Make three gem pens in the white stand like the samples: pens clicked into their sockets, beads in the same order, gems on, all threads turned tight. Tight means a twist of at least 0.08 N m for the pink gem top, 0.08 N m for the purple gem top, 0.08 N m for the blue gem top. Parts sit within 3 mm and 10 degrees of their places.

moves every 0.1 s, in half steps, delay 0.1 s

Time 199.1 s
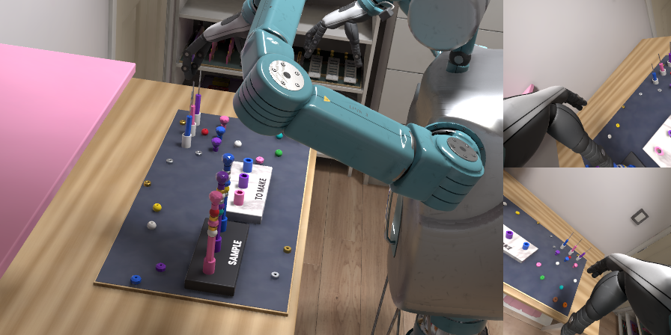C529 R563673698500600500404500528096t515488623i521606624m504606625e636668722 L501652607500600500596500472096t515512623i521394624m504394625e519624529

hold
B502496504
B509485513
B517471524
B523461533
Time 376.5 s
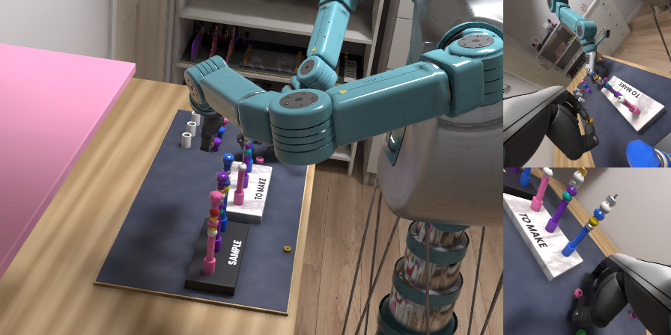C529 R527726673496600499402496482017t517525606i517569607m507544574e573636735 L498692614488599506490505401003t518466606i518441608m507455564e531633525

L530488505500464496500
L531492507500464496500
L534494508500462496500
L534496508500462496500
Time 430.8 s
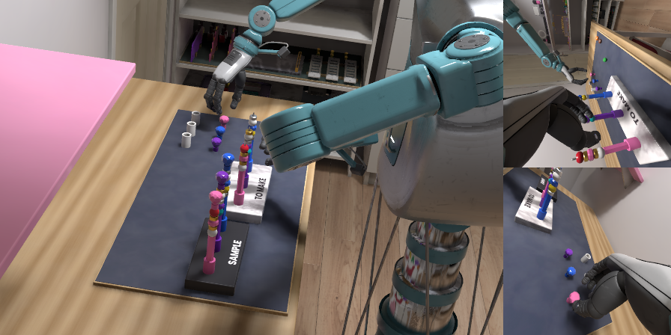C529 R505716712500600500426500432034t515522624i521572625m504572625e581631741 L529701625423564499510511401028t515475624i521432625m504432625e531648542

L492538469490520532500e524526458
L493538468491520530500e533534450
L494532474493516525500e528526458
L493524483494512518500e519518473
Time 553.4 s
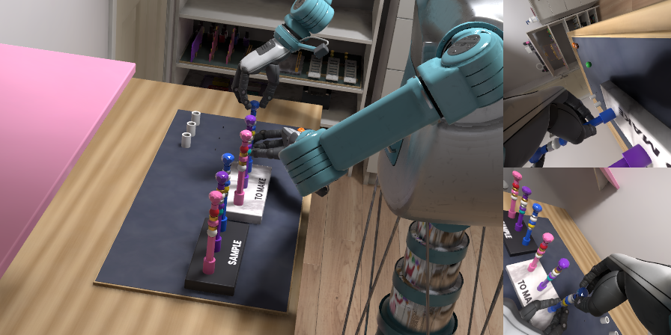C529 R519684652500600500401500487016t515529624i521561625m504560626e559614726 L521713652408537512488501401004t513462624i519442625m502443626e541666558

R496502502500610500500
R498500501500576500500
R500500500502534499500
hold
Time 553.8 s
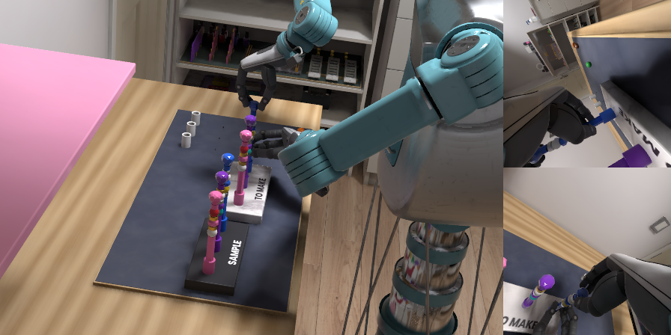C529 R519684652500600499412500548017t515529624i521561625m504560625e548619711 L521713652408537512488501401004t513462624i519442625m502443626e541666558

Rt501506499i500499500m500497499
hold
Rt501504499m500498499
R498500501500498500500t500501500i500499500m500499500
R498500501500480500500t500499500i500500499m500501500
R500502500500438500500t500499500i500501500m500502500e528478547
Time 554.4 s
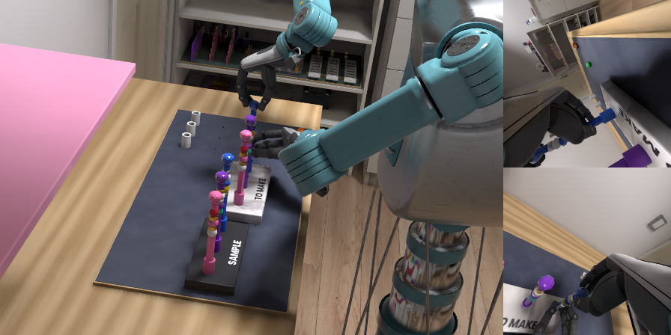C529 R519684652500600500413500549018t515528624i521561625m504560626e547619710 L521713652408537512488501401004t513462624i519442625m502443626e541666558

R500502500500404500500t500498500i500502500m500503500
R503500501500390500500t500498500i500503500m500503500
R503500501500388500500t500494500i500507500m500508500e563470574
R503502501499390498500t500496500
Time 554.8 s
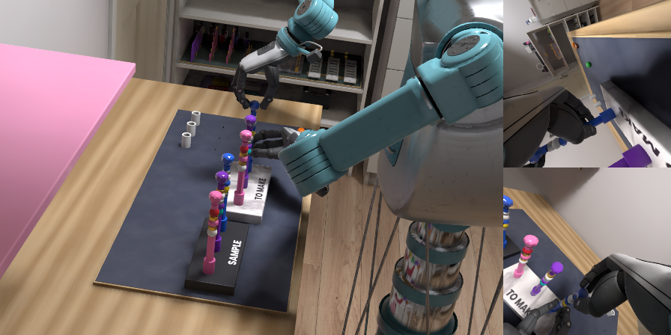C529 R519684652500600501400500493022t515526624i521563625m504563626e556615723 L521713652408537512488501401004t513462624i519442625m502443626e541666558

R500500500499398498500t500498500i500505500e532448526
R498498501497420499500t500501500
R498498501498440501500t500501500
R498500501498448501500
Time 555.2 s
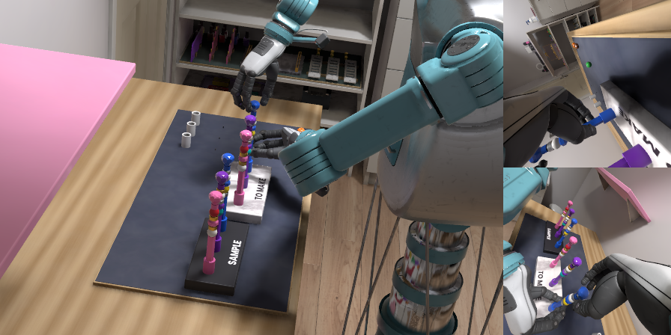C529 R520684652500600501429501429032t515523624i521570625m504570626e563605729 L521713652408537512488501401004t513462624i519442625m502443626e541666558

R496500502500450500500e494488490
R496500502500448500500e499534507
R501502502500442500500e502568516
R503502501500438500500e497578510
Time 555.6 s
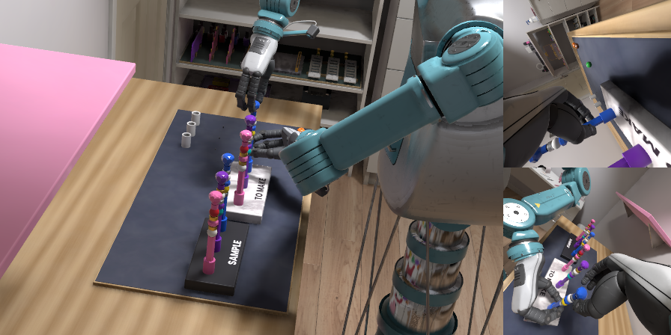C529 R519684652500600501460500409032t515523624i522570625m504570626e562604728 L521713652408537512488501401004t513462624i519442625m502443626e541665558

R501500502500432500500
R501502502500414500500
R498500501500398500500
R500500500500390500500e442524429
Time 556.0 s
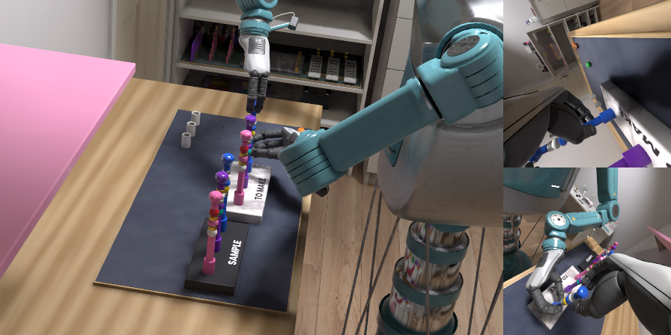C529 R519684652500600501510501401032t515523624i521570625m504570626e560617727 L521713652408537512488501401004t513462624i519442625m502443626e541666558

R500500500500386500500
R499500503502386499500e446504410
R499502503502388499500e451494408
R496502502503388501500e458484409
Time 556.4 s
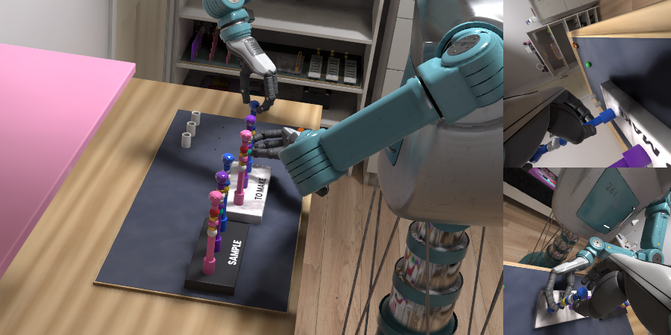C529 R520684652500600499579499439032t515523624i521570625m504570626e548622711 L521713652408537512488501401004t513462624i519442625m502443626e541666558

R496502502503388501500
R496500502503386501500e476488426
R497500503501398502500
R496500502501438502500
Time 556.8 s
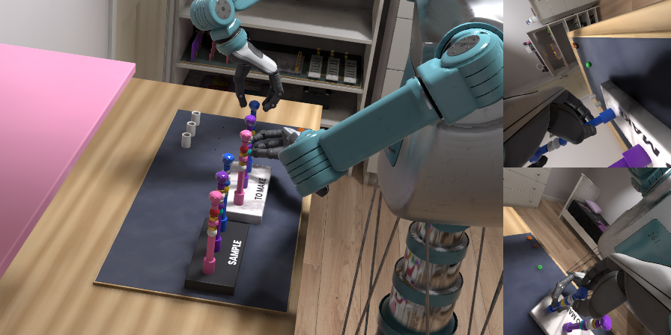C529 R519684652501600499599499515032t515523624i521570625m504570626e541620694 L521713652408537512488501401004t513462624i519442625m502443626e541666558

R497502503503476501500
hold
hold
Rt500501500m500499500
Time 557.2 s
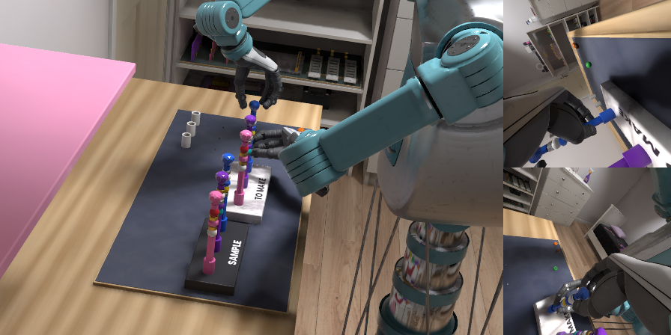C529 R519684652500600500591500542032t515523624i521570625m504570626e540619690 L521713652408537512488501401004t513462624i519442625m502443626e541666558

Rt500505500i500496500m500494500
hold
Rt500505500i500496500m500494499
Rt500505500i500496500m500494499
Rt500504500i500496500m500494500
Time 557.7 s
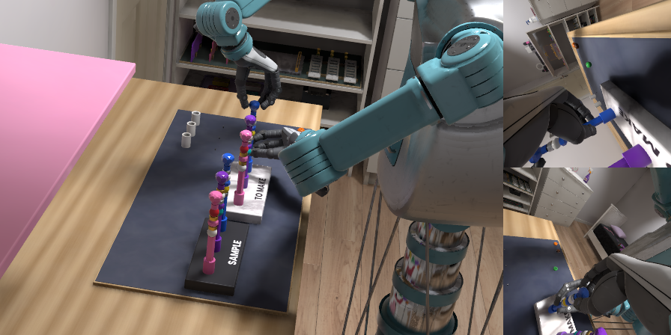C529 R519684653500600500591500542022t515528624i521566625m504564626e540619690 L521713652408537512488501401004t513462624i519442625m502443626e541666558

Rt500499500i500496500
Rt500499500i500496500m500501500
Rt500503499i499500500m500498499
Rt500508498i499499499m500497498
Rt501510498i499497499m500496499
R500500500500530500500t500507499i500497499
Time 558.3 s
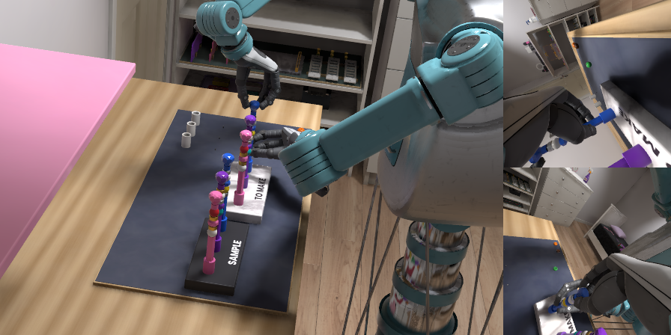C529 R519684653500600500591500542018t515529624i521563625m504561626e540619690 L521713652408537512488501401004t513462624i519442625m502443626e541666558

R500500500500574500500e509504533
R500502500498602501500
R500502500498610501500e523506571
R502500499500612500500
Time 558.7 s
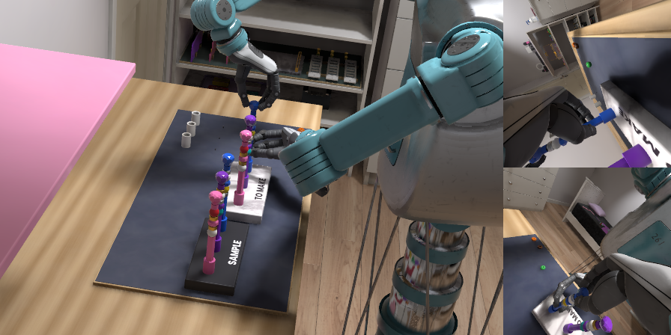C529 R519684652500600500600500499017t515530625i521563625m503561626e542620697 L521713652408537512488501401004t513462624i519442625m502443626e541666558

R500500500500612500500t500507498i500496499e541500589
R499502498500612500500i500497499
R499502498498612501500t500506498e555490587
R499500498498612501500t500507498
